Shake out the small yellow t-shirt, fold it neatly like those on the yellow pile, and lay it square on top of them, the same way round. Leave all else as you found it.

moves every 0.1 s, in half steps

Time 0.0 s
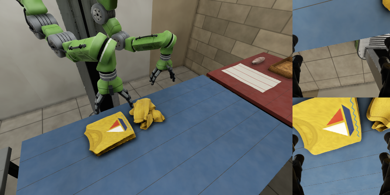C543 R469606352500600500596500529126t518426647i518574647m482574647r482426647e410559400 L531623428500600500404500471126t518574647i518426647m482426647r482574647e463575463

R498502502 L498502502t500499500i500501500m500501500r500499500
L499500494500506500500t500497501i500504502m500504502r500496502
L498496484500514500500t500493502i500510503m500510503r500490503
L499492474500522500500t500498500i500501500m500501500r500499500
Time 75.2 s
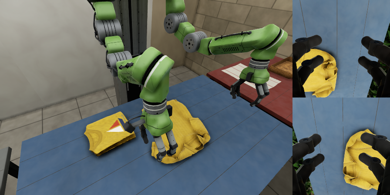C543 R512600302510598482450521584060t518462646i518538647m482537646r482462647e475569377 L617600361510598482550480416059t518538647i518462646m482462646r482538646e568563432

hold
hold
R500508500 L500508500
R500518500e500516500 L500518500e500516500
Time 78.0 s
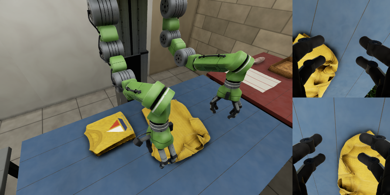C543 R517624306510598483450520584056t518464646i518535646m482536647r482464647e477592379 L599623361510599487579484441051t518534646i518467646m482466646r482533646e559586433

R515506514i500499500m500499500 L454510499503468506500t500500501i500498501m500499501r500501501
R517506512t500501500i500500501 L456510499503466506500t500501500
R517506512t500501500 L458512499501464506500t500501500i500499500m500499500
R517506514502500500500t500504499i500494499m500494499r500506499 L460512499501464506500
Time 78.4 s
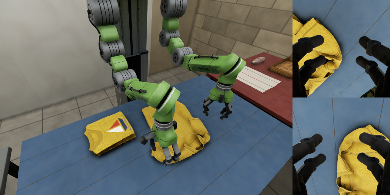C543 R521625308509598484450519585056t518464646i518536647m482535647r482465646e479592380 L590625360509599491592489463053t518534647i518466647m482466647r482534647e555585434

R517506514t500502500i500498500m500499500r500501500 L462514500501464506500t500499500i500502500m500502500r500498500
R517506514t500503500i500495499m500495499r500505500 L464514500501464506500i500501500m500501500r500499500
R517506514t500500501i500500501m500500501r500500501 L468516500501464508500r500498500
R519506514502500500500i500501500m500501500r500499500 L470516501501464508500t500499500r500500499
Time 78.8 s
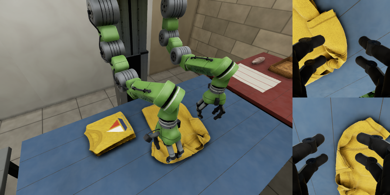C543 R525626311509598485450518585048t518467646i518531646m482531646r482469646e480593381 L582628360506600495599494489051t518534647i518467647m482467647r482533647e553583434

R519506514r500498500 L474518501501464506500i500501500m500501500r500498500
R517506514i500501500m500501500r500499500 L476518499501464506500t500496499i500507499m500507499r500493499
R517508514t500501500 L480518498501468506500t500499500i500501500m500501500r500499500
R517508514502500502500i500499500 L482522500502480504500r500502500
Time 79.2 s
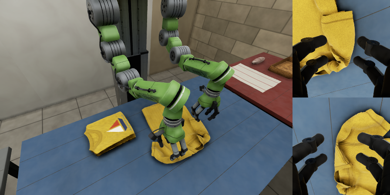C543 R529627314509599486450517585050t518467647i518533647m482533646r482467646e482593382 L577632360502600497599498515044t518531646i518471646m482471646r482529646e552583434

R515506512t500502500i500498500m500498500r500501500 L484524500502490502500
R515504512t500501500i500499500m500499500 L486530500r500502500
R515506512t500501500i500499500m500499500 L488532501502498500500
R515506512502500500500 L488536501502496500500
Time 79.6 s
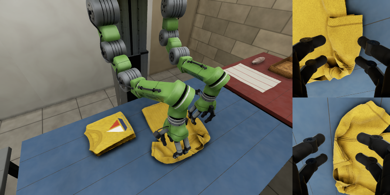C543 R532628316507599487450515585048t518468647i518532647m482532647r482468646e484593382 L574638359501600499598499520048t518532647i518469647m482469646r482532646e551584434

R513506512t500501500i500499500m500499500r500501500 L490536501
R513504512 L492536501500498502500
R513504510 L494534501500498502500
R511504509 L496534502
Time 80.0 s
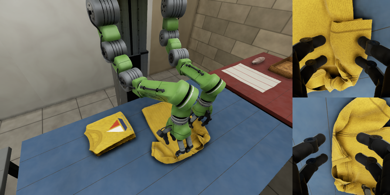C543 R535629318507599488450514585047t518469647i518531647m482531647r482469646e485592383 L572646359500600500597500522048t518532647i518468647m482468646r482532646e550587434

R507504507 L498528502502498500500
R504502504 L498516500
hold
hold
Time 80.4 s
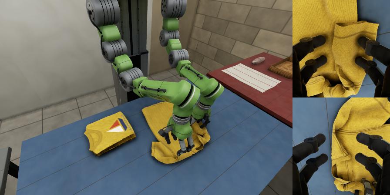C543 R537630319507599487450514585046t518469647i518531647m482531647r482469646e486593383 L572649359500600501597500523048t518532647i518468647m482468646r482532646e550588433

hold
L500498502
L500496502t500493499i500510498m500510498r500490498
Lt500482496i500525493m500525493r500475493
Lt500472490i500538484m500538484r500462484
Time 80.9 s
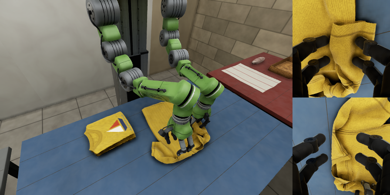C543 R537630319507599487450514585046t518469647i518531647m482531647r482469646e486593383 L572649359500600500597500523029t518524645i518479644m482479644r482522644e550587433

Lt500472488i500537481m500537481r500463481
Lt500479491i500526487m500527486r500473486
hold
Lt500481491i500524487m500527486r500472485
Lt500479489i500526485m500529483r500470483
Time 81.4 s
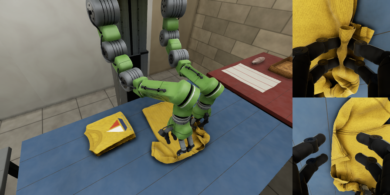C543 R537630319507599487450514585046t518469647i518531647m482531647r482469646e486593383 L572649359500600500597500523001t518511643i518494641m482492642r482510642e550587433

hold
Lt500478489i500527484m500530482r500469482
hold
Li500528483m500531481r500468481
L500500502t500477487r500468480
L502490500500502500500i500529482m500532480
L506478501500506500500
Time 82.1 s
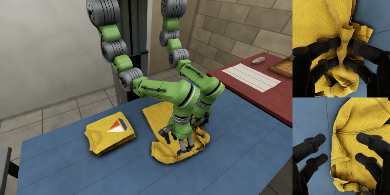C543 R537630319507599487450514585046t518469647i518531647m482531647r482469646e486593383 L572647359500600501598500522001t518511644i518494642m482491643r482509643e550587433

L512468499498510500500
L518464498498512500500
L520468498500512500500
L522472499502514500500
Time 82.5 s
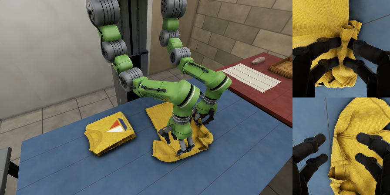C543 R537630319507599487450514585046t518469647i518531647m482531647r482469646e486593383 L576640359500600500599500514001t518511644i518494642m482492643r482509643e552585432

L526476499500514500500
L528480499500514500500
L526486503500514500500
L524490503500512500500
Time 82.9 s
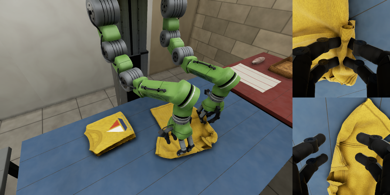C543 R537630319507599487450514585046t518469647i518531647m482531647r482469646e486593383 L582636358500600500600500503001t518511644i518494642m482492643r482509643e555582430

L516494502500508500500t500476487
hold
Lr500467479
Li500530481m500533479
hold
Lt500476486
Lr500466479
hold
L498506502r500466478
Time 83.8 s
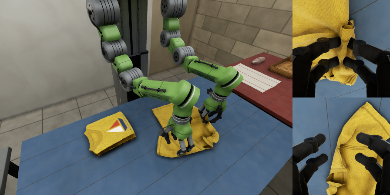C543 R537630319507599487450514585046t518469647i518531647m482531647r482469646e486593383 L584635358500600500600500501000t518511644i518494642m482492643r482509644e556582430

L494516501500498500500
L492524503500496500500t500475486
L490530503500496500500
L488532503500496500500
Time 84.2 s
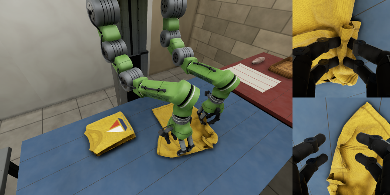C543 R537630319507599487450514585046t518469647i518531647m482531647r482469646e486593383 L582640359500600501600500503000t518511644i518494642m482492644r482509644e555584430

L488530501498496500500
L492522501498496500500t500478488i500528483m500531481r500469481
L496512504t500491495i500511494m500514492r500485492
Lt500509501i500488503m500491501r500508501
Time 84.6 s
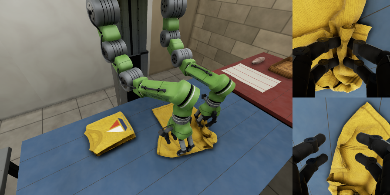C543 R537630319507599487450514585046t518469647i518531647m482531647r482469646e486593383 L581644359500600500600500506001t518511645i518494642m482491644r482509644e554586431

Lt500517502i500478504m500481503r500518503
Lt500518502i500475504m500479503r500521503
Lt500510501i500485502m500486502r500514502
Lt500502500i500495500m500495500r500505500
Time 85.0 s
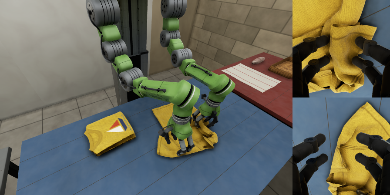C543 R537630319507599487450514585046t518469647i518531647m482531647r482469646e486593383 L581644359500600500600500506041t518529647i518472646m482472646r482528647e554586431

hold
Li500501500m500501500r500499500
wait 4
R498496518502500500500 L500472502500504500500t500501500i500499500m500499500r500501500
R496490534504500502500t500499500i500501500 L499444506500508500500t500502500i500498500m500498500r500502500e500490498
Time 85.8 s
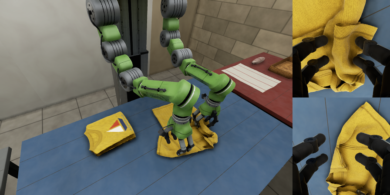C543 R536629320507599488450514585046t518469647i518531647m482531647r482469646e485593384 L581642359500600500600500505040t518528646i518472646m482472646r482528647e554585431

R495486544e499500508 L501436510500510498500e500484500
R495486548504500502500m500501500r500499500 L499442512500512500500t500502500i500498500m500498500r500502500
R492490551 L498460514502516500500
R490492555504500502500 L498478516502522500500
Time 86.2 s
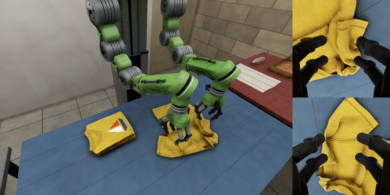C543 R536626328506599490450512586048t518468647i518532647m482531647r482468646e484594389 L581630360500600499600500497044t518530647i518470646m482470646r482530647e554582432

R485496557504500502500 L496488520500526500500
R485496559504500502500 L493490525500530500500
R485496561504500502500 L492488531500530500500
R485496565 L492490535500530500500i500499500m500499500
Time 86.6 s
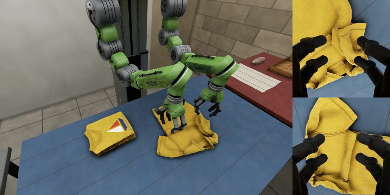C543 R532625342504600492450509586048t518468647i518532647m482532647r482468646e480595396 L580627366500600499597500474045t518531647i518470646m482470646r482531647e553582436

R483498564504500502500 L491492539502532500500
R481500564506500503500 L489494545502532500500
R480500566 L486494551500532500500
R482500568504500502500 L486494555500532500500r500501500
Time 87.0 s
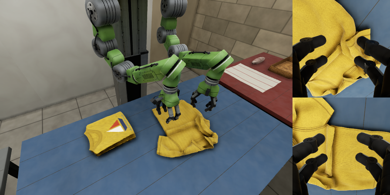C543 R529624356503600494450507586048t518468647i518532647m482532647r482468646e473594405 L578625375500600500588500452046t518531647i518469646m482469646r482531647e550584444

R482498566504500502500 L483496558502532500500
R481500564504500502500 L483498560502532500500
R481500562 L483498564500530500500
R483500560504500502500 L480498566500528500500
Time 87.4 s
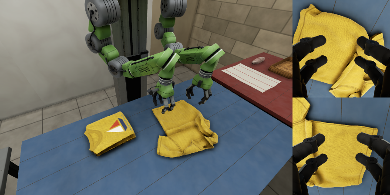C543 R525624370502600496449504586048t518468647i518532647m482532647r482468646e466592413 L574624388500600499574499433046t518531647i518469646m482469646r482531647e546586456

R483502560 L480500566502528500500
R481502556504500502500 L480502566502528500500t500501500i500499500m500499500
R484502553 L481502564502526500500
R486502549504500500500 L483502562502522500500
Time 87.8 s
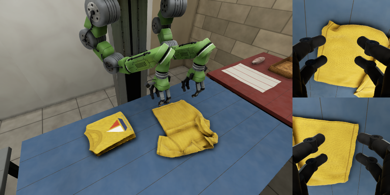C543 R521623383501600498450502586048t518468647i518532647m482532647r482468646e459590418 L570623402501600499559499419047t518532647i518468646m482468646r482531647e540587469

R487502547 L483502558502520500500
R487502539504500500500 L484502551502518502500
R491502523 L490502531502512502500
hold
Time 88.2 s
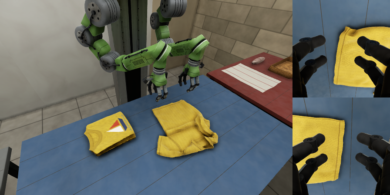C543 R519623391501600500450500586048t518468647i518532647m482532647r482468646e454589421 L567623413500600499548500412047t518532646i518468646m482468646r482531647e536587478

L500504500
hold
hold
hold
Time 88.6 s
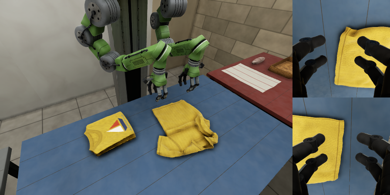C543 R519623391500600500450500586048t518468647i518532647m482532647r482468646e454589421 L567623413500600500548500412047t518532646i518468646m482468646r482531647e536587478

hold
R500504500
hold
hold
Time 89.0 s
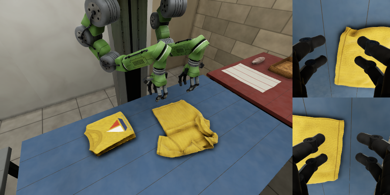C543 R519624391500600500450500586048t518468647i518532647m482532647r482468646e454590421 L567623413500600500548500412047t518532646i518468646m482468646r482531647e536587478

hold
R502516500 L496516496500502500500
R502532500500502502500t500501500m500499500r500501500e498512502 L493530491500506500500t500499500i500501500m500501500r500499500e500514502
R502542500500504502500e498502502 L491540489500508500500r500500499e502520502
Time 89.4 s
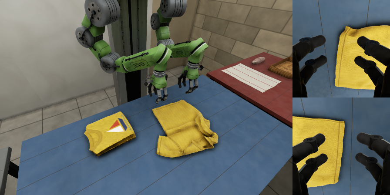C543 R519628391499600500450500587048t518469647i518532647m482532647r482468646e454591421 L566627411500600500545500411047t518531647i518468646m482468646r482531647e536589478

R504544500500506500500i500499500 L491546489500510500500i500500501r500499500
R504548500 L493548489498510500500i500501500
R502552500498504498500 L493550491498510500500
R500554502500506498500e489522505 L495554493500510498500i500501500e500516502
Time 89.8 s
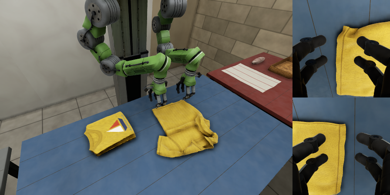C543 R520638391500600500454500589047t518469647i518531647m482531647r482469646e453596421 L565638409500600500538500408046t518531647i518469646m482469646r482530647e537595478

R500552502500506500500 L496554496500510498500
R500550500 L498550500
R500548500 L500546500
R500542500500500498500 L500544502
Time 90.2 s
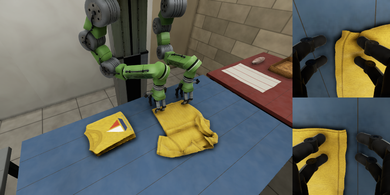C543 R520649391499600500455500590046t518469647i518531647m482531647r482469646e452599422 L564648409500600500535500406045t518531647i518469647m482469646r482530647e536598479

R500534500e496506502 L500536502e498522504
R498520500 L500522502
hold
R498512502 Lr500502501
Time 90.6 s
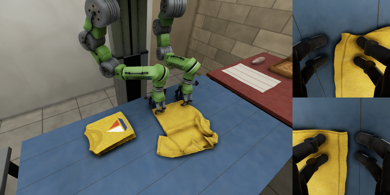C543 R520651390501600499455501589046t518470647i518531646m482531647r482469646e451600422 L565651408501600499535498406045t518530646i518469647m482469646r482529646e536601479

R498512502
Rr500500501
Rt500499500
Rt500502500i500497500m500497500r500502501 Lt500498500i500503500m500502500r500499501
R498510502t500504500i500495500m500495500r500504500 L498508502t500496500i500505500m500505500r500497501
R498508502t500505500 Li500505500
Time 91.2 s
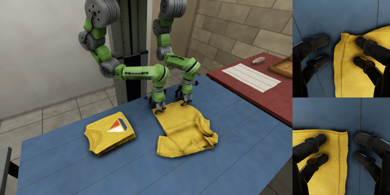C543 R521651390501600499455501590041t519472646i518528646m482528646r482471646e451600422 L565651408501600499535498406039t518528646i518473647m482472646r482528646e536601480

Rt500505500i500495500m500495500r500504500 Lt500496500i500505500m500505500r500496501
Rt500505500i500495500m500495500r500504500 L498508504t500496500i500505500m500504500
Rt500505500r500504500 Lt500496500m500504500r500496501
Rt500503500r500504500 Li500502500r500496500
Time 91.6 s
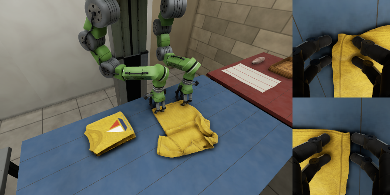C543 R521651390501600499455501589031t519476646i518523646m482523646r482474646e451600422 L565651408501600499535499406030t518524646i518478647m482476646r482526646e536601479

Rr500504500 L500508504t500496499i500507498m500506499r500494499
Rt500505499i500492498m500492498r500507499 Lt500486495i500521492m500520493r500480493
Rt500515495i500479492m500479492r500519493 Lt500479492i500530486m500530487r500470488
Rt500520492i500472488m500472488r500526489 Lt500486495i500520492m500520492r500480493
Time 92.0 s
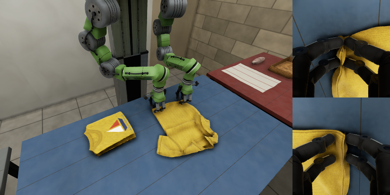C543 R520651391500600499455501589006t519487643i518509642m482509642r482488642e451600422 L565651409500600500535500406000t518511642i518495640m482493641r482509641e536601479

Rt500512496i500484494m500484494r500515495 Lt500496500i500506499m500506499r500494499
R498502500t500503500i500496500m500496500r500504500 Lt500499501i500502501m500502501r500498501
Rt500501501i500500501m500499501r500501501 Lt500500502i500499502m500500502r500501502
Rt500500501i500501501m500500501r500499501 Li500498502m500499501
Rt500499502i500503502m500502502r500498502 Lt500502501i500496502m500497501r500503502
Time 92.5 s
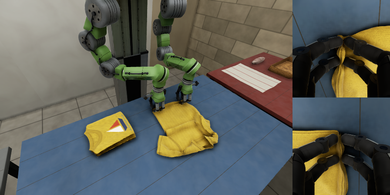C543 R520651391500600500455500589003t519489644i518507643m482507643r482489643e451600422 L564651409500600500535500406001t518511644i518494643m482492644r482510643e536601479

Rt500496502i500507503m500507503r500495503 Lt500505502i500492503m500494502r500506503
Rt500494502i500509503m500509503r500494503 Lt500507502i500489503m500492502r500508503
Rt500493502m500508502r500494502 Lr500508503
Rt500493502r500494502 Lt500506502m500496501r500509503
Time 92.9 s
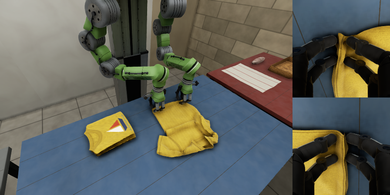C543 R520651391500600500455500589013t518486645i518515646m482515646r482486645e451600422 L564651409501600500535500406013t518515645i518485646m482485646r482512644e536601479

Rt500499502i500499501m500498501r500498502 Lt500501502i500502501m500502501r500503503
Rt500502500i500494498m500493498r500504499 Lt500498499i500507498m500506498r500498500
Rt500511495i500481492m500480491r500517493 Lt500488495i500520491m500519492r500485494
Rt500520491i500471485m500471484r500528486 Lt500480491i500529485m500528486r500474487
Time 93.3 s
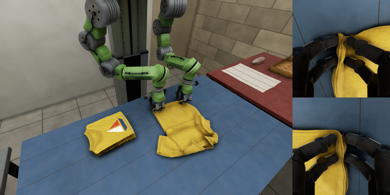C543 R520651391500600500455500589005t518489644i518509644m482509644r482490644e451600422 L564651408500600500535500406004t518512644i518491644m482490644r482509644e536601479

Rt500515494i500480490m500479490r500521490 Lt500485494i500520490m500520490r500480490
Rt500515493i500479489m500477488r500523488 Lt500485493i500521489m500522488r500478489
Rt500522488i500470481m500468480r500532480 Lt500478488i500530480m500531480r500469481
Rt500523487i500468479m500467478r500534478 Lt500477487i500532479m500533479r500468479
Li500532478r500468479
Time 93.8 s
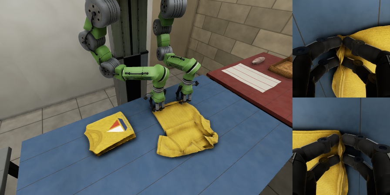C543 R520651390500600500455500589000t518491644i518508643m482508644r482491644e451600422 L565651408500600500535500406000t518509644i518493643m482492643r482507643e536601479

Ri500467479m500466478 Li500533478m500533478
Lr500467479
hold
Rt500524486i500467478m500466477
Lm500534478
R500500502 L500502502
R500486498498502500500 L500486498498500500500
R499468494494504497500 L501468494494498499500
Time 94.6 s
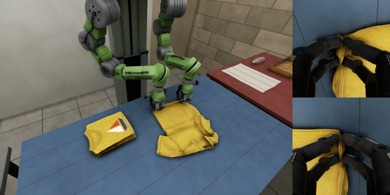C543 R520649390500600499456501590000t518491644i518507643m482508644r482491644e451600422 L565649408501600499535499406000t518509644i518493643m482492644r482507643e536600479

R499456490493506495500 L499454490492498497500r500467478
R501450490492506497500 L499450490492498497500
R501448488490506497500 L501450488490500497500
R504446486491506495500 L504448486490500497500
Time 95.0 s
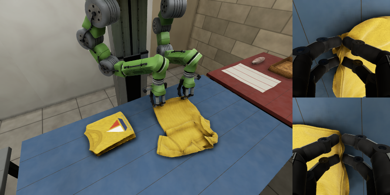C543 R520638387504600492461509591000t518491644i518507643m482507644r482491644e451597422 L565638405503600492536491407000t518509644i518493643m482492644r482507643e536598479

R504446484491504495500 L504444484491498495500
R504444482488504497500 L502442482489498495500
R504442480486504496500 L502442480487498494500
R504440478487500494500 L504442478487498494500
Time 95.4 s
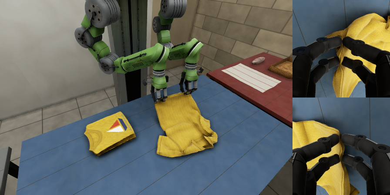C543 R521625383507598483463518591000t518491644i518507643m482507644r482491644e452593422 L566624401507598483537481409000t518509644i518493643m482492644r482507644e537595478

R505440474485498494500 L505440476485498494500
R507440473483498494500 L507440477485498494500
R509438471483498494500r500535477 L507438475483498494500
R510438467483498492500 L507438473483498492500
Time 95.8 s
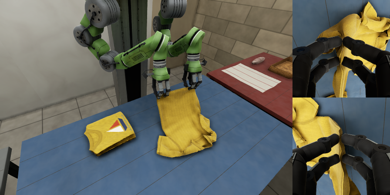C543 R523611377512595472463531588000t518491644i518507643m482507644r482491644e453589421 L567611395512595471537469413000t518509644i518493643m482492644r482507644e538592475

R510438465481496492500 L507438471483496492500
R512438463481496492500 L507436471481496492500t500476486
R513438461481496492500 L510436469481496492500
R513438461481496492500 L510438467481496492500
